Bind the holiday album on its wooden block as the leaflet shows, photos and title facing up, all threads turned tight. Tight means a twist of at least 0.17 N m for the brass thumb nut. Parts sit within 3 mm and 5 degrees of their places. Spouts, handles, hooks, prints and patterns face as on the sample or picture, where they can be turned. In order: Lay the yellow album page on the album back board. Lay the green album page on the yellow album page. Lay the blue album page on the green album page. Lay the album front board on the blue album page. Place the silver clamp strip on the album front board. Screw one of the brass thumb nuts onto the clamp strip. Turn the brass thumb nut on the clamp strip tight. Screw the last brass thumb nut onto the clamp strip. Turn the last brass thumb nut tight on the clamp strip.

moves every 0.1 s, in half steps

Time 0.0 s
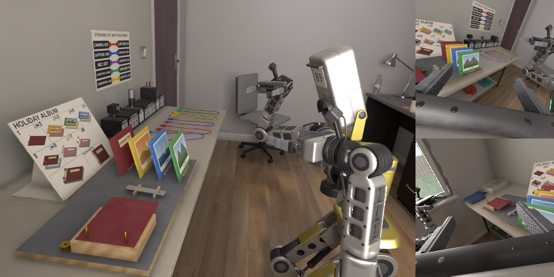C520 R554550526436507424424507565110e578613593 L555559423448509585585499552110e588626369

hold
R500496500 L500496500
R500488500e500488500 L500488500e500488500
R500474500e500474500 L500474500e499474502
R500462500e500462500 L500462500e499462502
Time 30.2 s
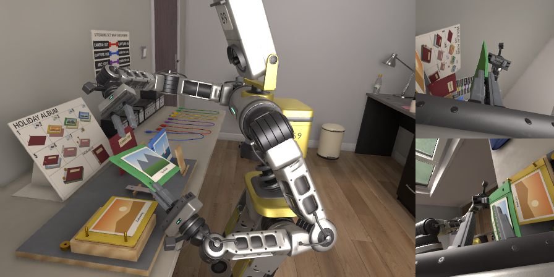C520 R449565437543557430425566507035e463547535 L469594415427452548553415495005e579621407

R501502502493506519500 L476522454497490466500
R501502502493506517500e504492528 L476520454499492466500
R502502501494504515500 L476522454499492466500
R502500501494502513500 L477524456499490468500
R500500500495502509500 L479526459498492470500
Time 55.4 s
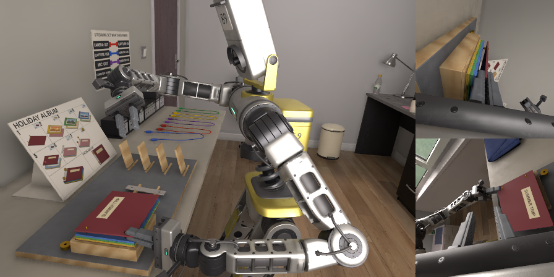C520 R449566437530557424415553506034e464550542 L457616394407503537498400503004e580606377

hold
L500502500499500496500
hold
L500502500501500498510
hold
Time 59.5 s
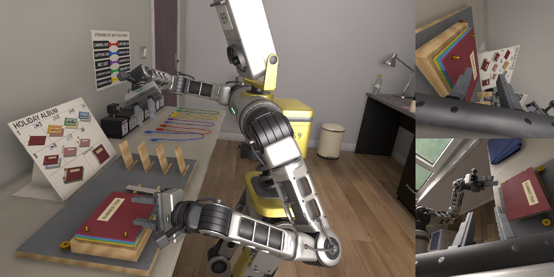C520 R459562457523550416412548505034e473552567 L460601399415525546489405530045e571617386

R538488579486504506500 L463486548469518491500
R538488579488504507500 L461490549469518491500
R538486579488504505500 L461490549469518491500
R536486579486504504500 L463490548469518491500
R535486581486502506500 L463490548469520491500
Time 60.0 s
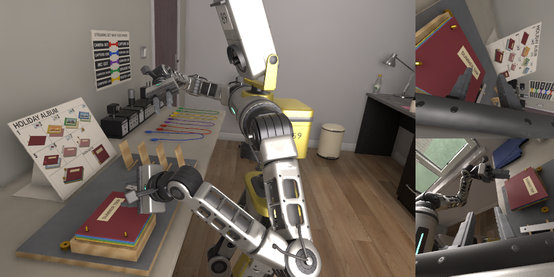C520 R468559476517541410410544504034e492558589 L450599411425544549489417555045e550610368

R537486581488502507500 L465492548469520491500
R538486579488504507500 L475496551469518491500e399470484
R538486577486504506500 L487500554469518491500
R534486572486504504500 L501506561469518491500
R528488562488502505500 L510512565469518491500
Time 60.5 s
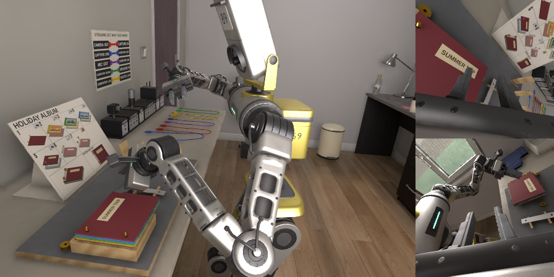C520 R478555499510529405408538502034e520557603 L444598426439566545494440580045e524603364

R520490545493502504500 L518514570469518491500
R513494529495502503500 L521516571469518491500
R504498514 L521516571469518491500
L521516571470520489500
L521516571470520489500e418474554
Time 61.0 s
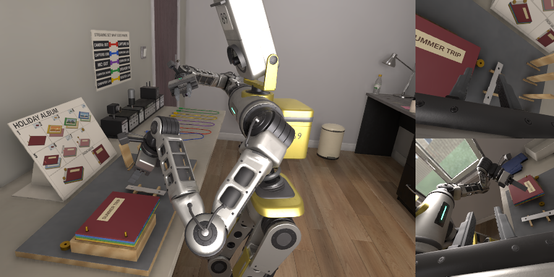C520 R481553506508525404407536502034e531554604 L449602443450580534504463593045e502601376

L522516569469518491500e420456546
L521522564469518491500e427450546
L520528560472518490500e437450546
R500500500 L515540550476516491500e453458541
L511550541479514492500e464462531
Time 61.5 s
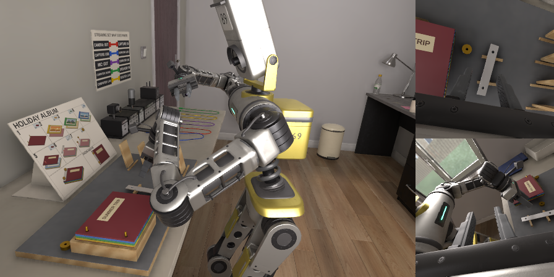C520 R481553506508525404407536502034e531554604 L454609461463592515519491598045e484589388

L504558530485510494500e477474523
L496558520488506497500e491496516
L493550510e501510511
L492540506498502499500
L491528504
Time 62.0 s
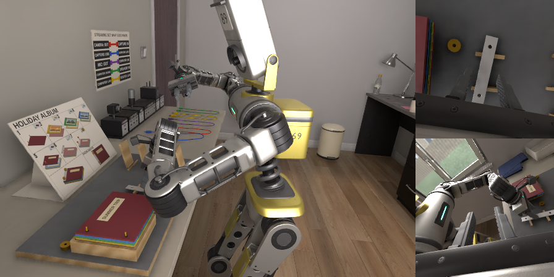C520 R481554506508525404407536502034e531554604 L453623466467594508524500597045e481587392

L495518503
L498508501
hold
hold
hold
Le495486495
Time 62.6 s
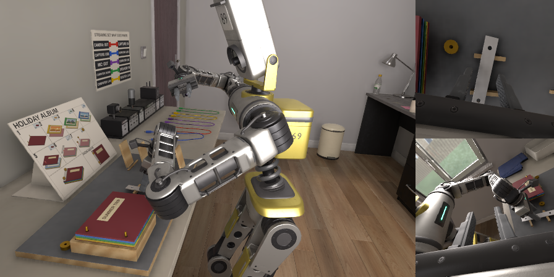C520 R481553506508525404407536502034e531554604 L452625466467594508524500597045e482588392

Le488466490
Le482450489
Le481444493
Le483442495
Le485440496
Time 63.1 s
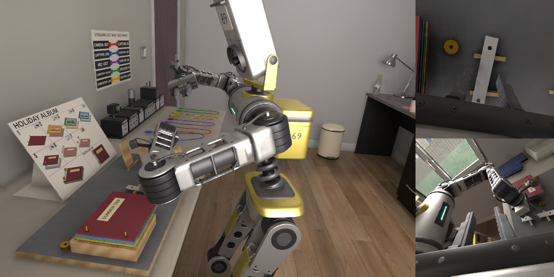C520 R481553506508525404407536502034e531554604 L452625466467594508524500597045e478576390

Le488450499
hold
hold
hold
L498502499
L496506501
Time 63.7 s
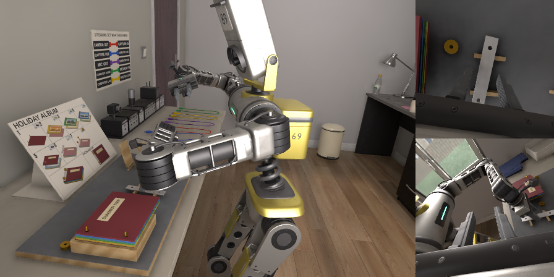C520 R481553506508525404407536502034e531554604 L452625466467594508524500597045e476569390

L496510501502500499500
L496510501
L496508501
L498506501
hold
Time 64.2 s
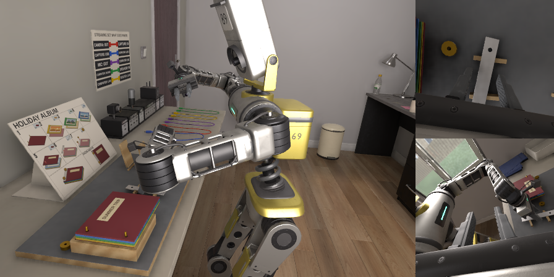C520 R481553506508525404407536502034e531554604 L451628467467594509524499597045e476571390

hold
L500500500500500500460
L500500500500500500460
L500500500500500500460
L500500500500500500490
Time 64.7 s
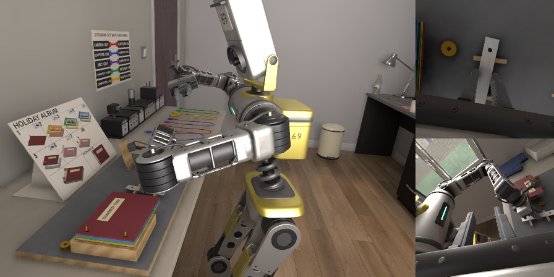C520 R481553506508525404407536502034e531554604 L451628467467594509524499597024e476571390

L500500500500500500490
L500500500500500500490
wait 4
L500496500
L501488498
L500476494
L497466489500498500500
L496454478
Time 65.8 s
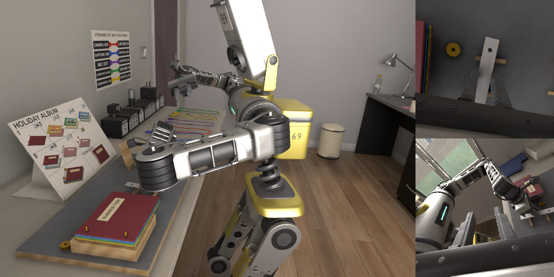C520 R481553506508525404407536502034e531554604 L451624466467594509524499597024e476569389

L494446463498498499500
L491446443498496499500
L489452428500496500500
L488466418500496500500
L488478411500496500500
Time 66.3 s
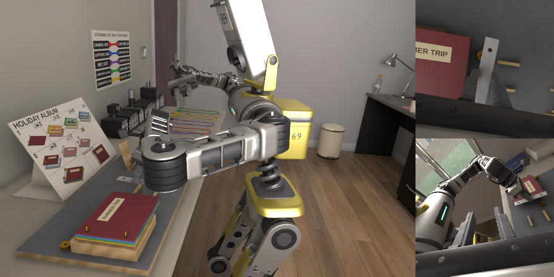C520 R481553506508525404407536502034e531554604 L449610450467594508521499598024e483562375

L487490407498496499500
L486496402498496499500e563490433
L487500401500496500500e568490436
L486500402500496500500e568490443
L487500409498496501500e560500457
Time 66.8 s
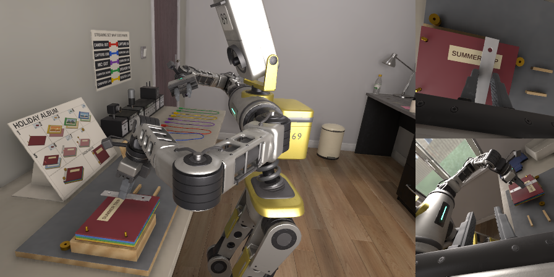C520 R481554506508525404407536502034e531554604 L445609424467594507517499598024e501560358

L486498417498496501500e554500465
L490502433e543500475
L493502450500498500500e532498482
L495502467e520494489
L497502482e512498493
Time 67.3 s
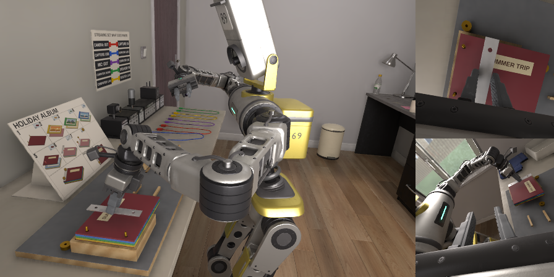C520 R481554506508525404407536502034e531554604 L443609407466594505515500599024e511559352

L498502493
hold
hold
hold
L500502492
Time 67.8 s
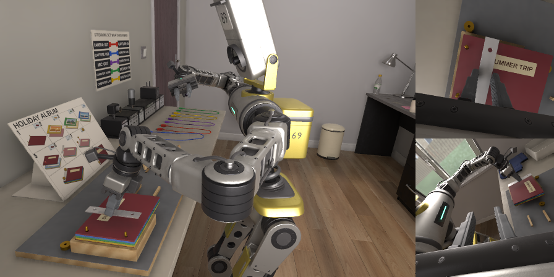C520 R481554506508525404407536502034e531554604 L443610407466594505515500599024e511559352

L497504480498500499500
L495510467496500501500
L493514459496500501500
L493514459496500501500
L495510467496500501500
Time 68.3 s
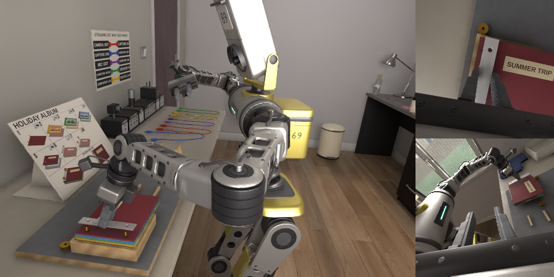C520 R481553506508525404407536502034e531554604 L442612397466594502515503599024e515560350

L497508480
L498506493
L499506498
L500508500
L502508501
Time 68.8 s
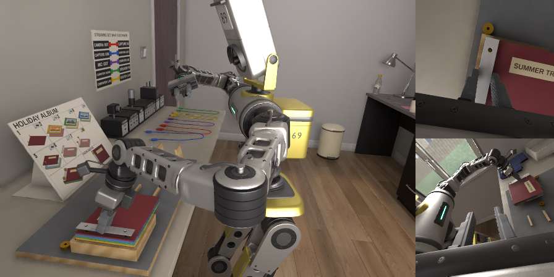C520 R481553506508525404407536502034e531554604 L441614395466594501515504599024e516560350

L502508501
L500506500
hold
L499502502
hold
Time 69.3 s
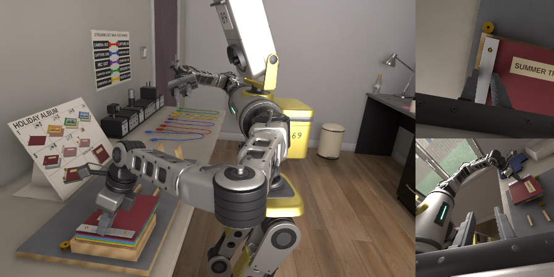C520 R481553506508525404407536502034e531554604 L441616396466594501515504599024e516561350

L500500500
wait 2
L500500500
L500504500
L500506500
L500508500
L500506500
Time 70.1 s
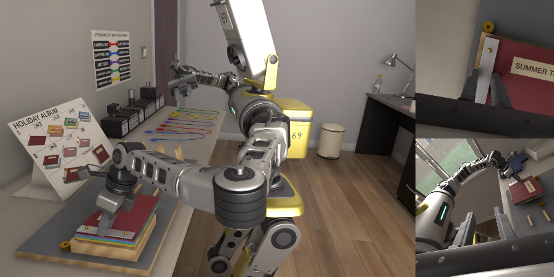C520 R481553506508525404407536502034e531554604 L441617396466594501515504599024e516561350

L500504500
L502502501
L504502499
L501502502
L499502504
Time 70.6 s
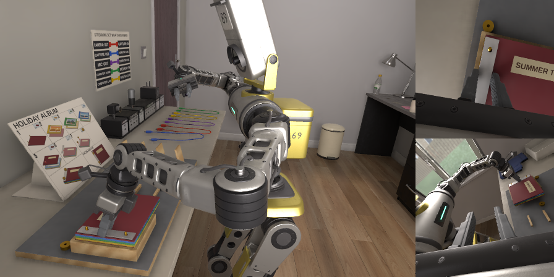C520 R481553506508525404407536502034e531554604 L442617396465594501515504599024e516561350

L495502503
R500500500 L494502498
L497502495
L500502494
L501502498
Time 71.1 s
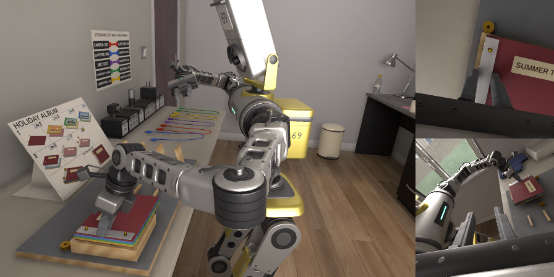C520 R481553506508525404407536502034e531554604 L441617395466594502515504599024e516561350

L502502501498500499510
L501502502498500499506
hold
hold
L500500500
L500498500
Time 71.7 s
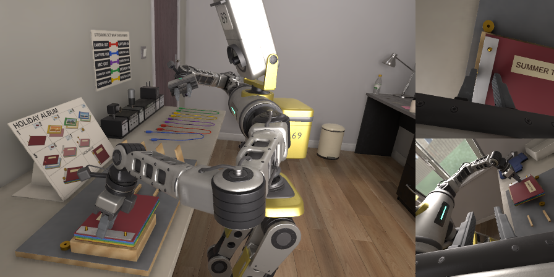C520 R481553506508525404407536502034e531554604 L441617396466594501515505599030e516561350

L502494501500500500513
L504482499
L509472498
L511472499
L510478501
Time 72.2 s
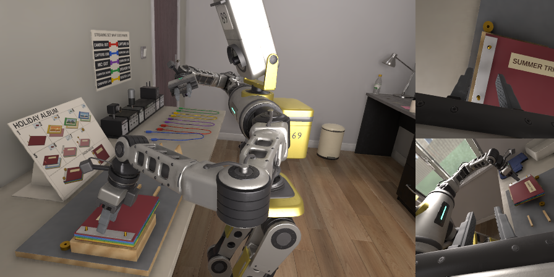C520 R481553506508525404407536502034e531554604 L443612396466594501515505599042e517560349

L506486500
hold
hold
hold
L491498502501498498500
L483496501502494494500
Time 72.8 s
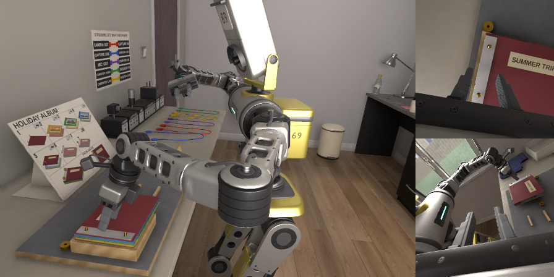C520 R481553506508525404407536502034e531554604 L443611396466594501515505599042e517559349

L462496502501490490500
L443498502500488485500e430494534
L424500503502484480500
L414504502500480477500
L417518506503480476500
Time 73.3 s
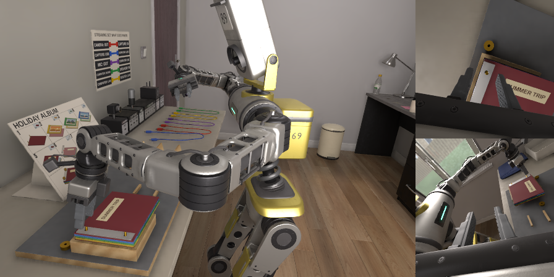C520 R481553506508525404407536502034e531554604 L427610396481598498502502600042e499559359

L428534504503480476500
L451552503502482480500
L470560502502486484500
L487558501503490490500
L496546499502494494500
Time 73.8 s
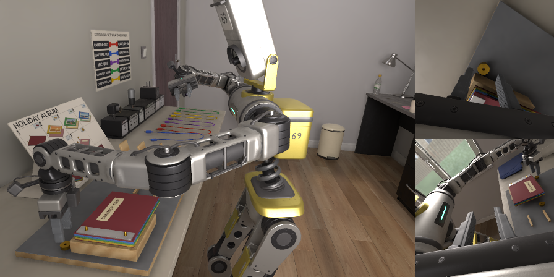C520 R481553506508525404407536502034e531554604 L415623397499600500488500599042e484564374

L501532498
L500518500
hold
L500502500
hold
hold
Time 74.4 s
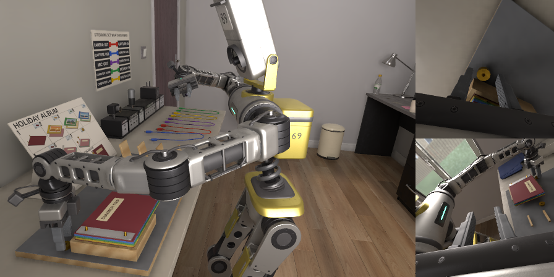C520 R481553506508525404407536502034e531554604 L415627397500600500487500599042e484566375

L502504499
L502508499
L501514498
L501516498
L501514498
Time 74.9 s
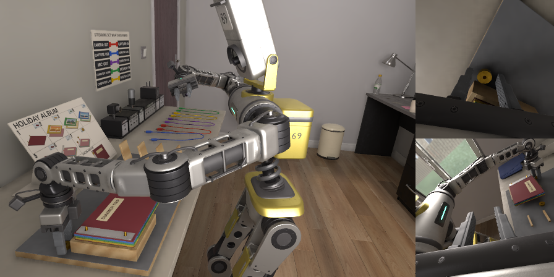C520 R481553506508525404407536502034e531554604 L415630396500600500487500599042e484567375

L500510500
hold
hold
L500500500500498500460
L500500500500498500460
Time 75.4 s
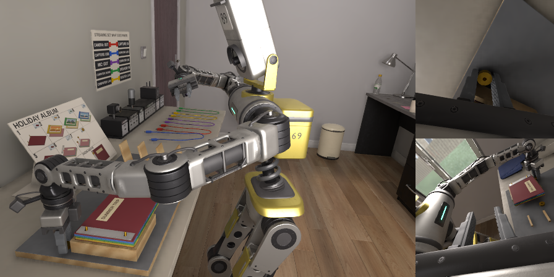C520 R481553506508525404407536502034e531554604 L415631396500600500486500599023e484567375

L500500500500500500475
hold
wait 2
L500496500500496500500
L500490500500490500500
L500482500500482500500
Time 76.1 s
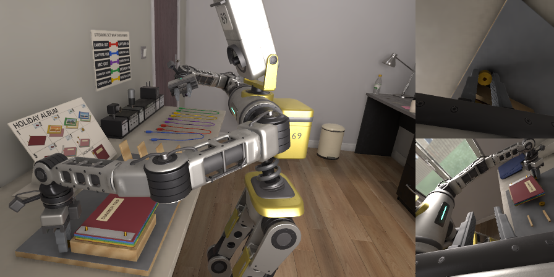C520 R481553506508525404407536502034e531554604 L415630396500600500481500598023e484567375

L500476500500474500500
L500470500500468500500
L500466500500464500500
L500466500500462500500
L500466500500462500500
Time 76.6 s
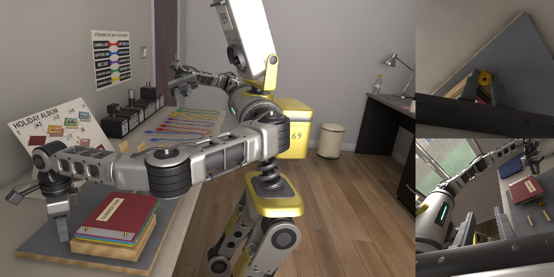C520 R481553506508525404407536502034e531554604 L416622396500600500452500588023e484564374

L500466500500462500500
L501468498501462498500
L502472499499462498500
L504476501498462499500
L503480503500462500500
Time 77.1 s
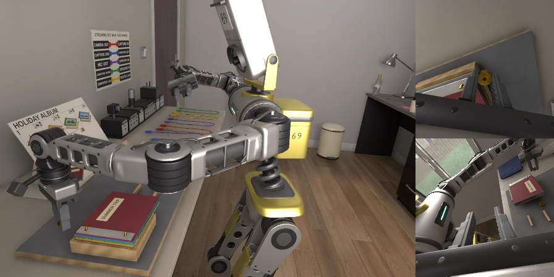C520 R481553506508525404407536502034e531554604 L416614396500600500424500565023e484561374

L504484501500462500500
L506484502500462500500
L506484502500462500500
L508488500500462500500
L512492501500462500500
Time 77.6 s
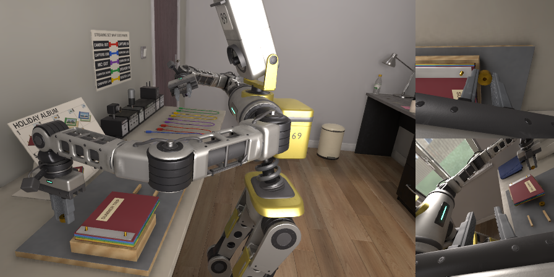C520 R481553506508525404407536502034e531554604 L418610397500600500406500534023e485559372

L514496502500462500500
L515498504500464500500
L515500504500464500500e510494488
L516500502500462500500
L516500502501462498500
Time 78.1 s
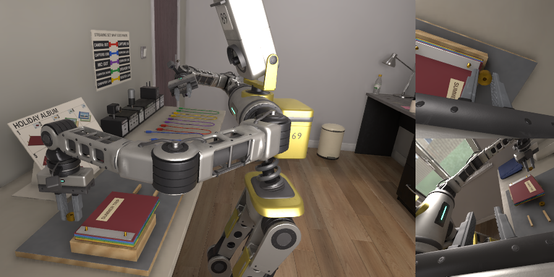C520 R481553506508525404407536502034e531554604 L422610398500600500400500500023e488558369

L518500503501462498500
L516500502500462500500
L515500504500462500500
L513500504500462500500
L512500501500462500500
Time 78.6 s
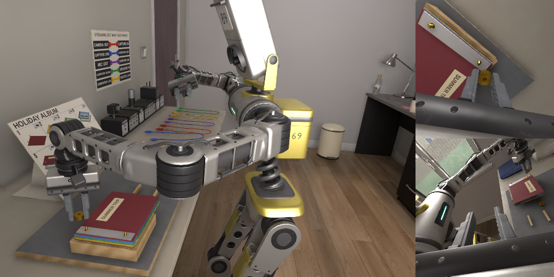C520 R481553506508525404407536502034e531554604 L426610399500600500406500465023e490559367

L510502501500462500500
L508502502500464500500
L508500502500468500500
L506500502500470500500
L504500501500478500500
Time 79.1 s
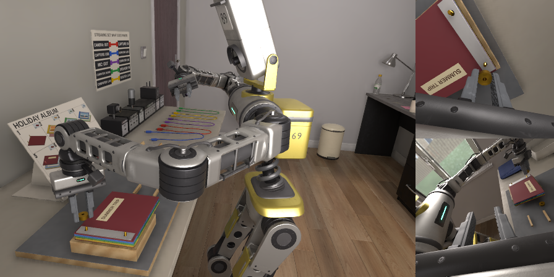C520 R481553506508525404407536502034e531554604 L428610399500600500421500438023e492559365

L502500501500486500500
hold
hold
L503504497
L506510493
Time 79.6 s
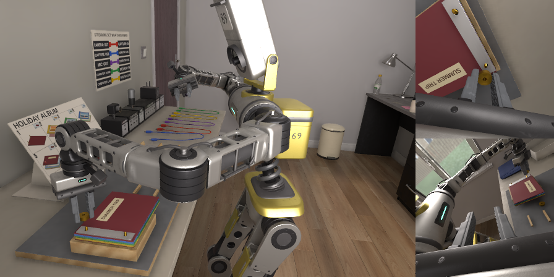C520 R481553506508525404407536502034e531554604 L429611399500600500424500435023e492560365

L509514490
L509514490
L506512493
L501510498
L500508500
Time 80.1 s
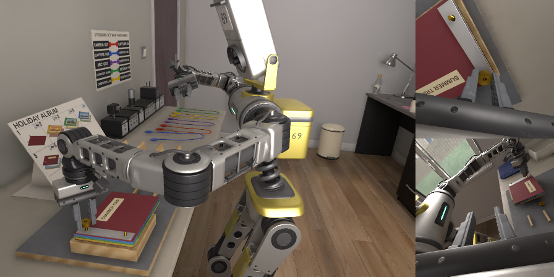C520 R481553506508525404407536502034e531554604 L430614397500600500424500435023e494561363

L500508500
L500508500
L500508500
L500508500
hold
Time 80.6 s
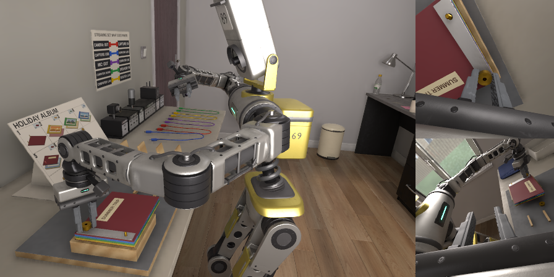C520 R481553506508525404407536502034e531554604 L430616397500600500424500435023e494562363

hold
L500502500
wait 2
L500502500500544500500
L500502500500590500500
L500502500500610500500
L500502500500612500500
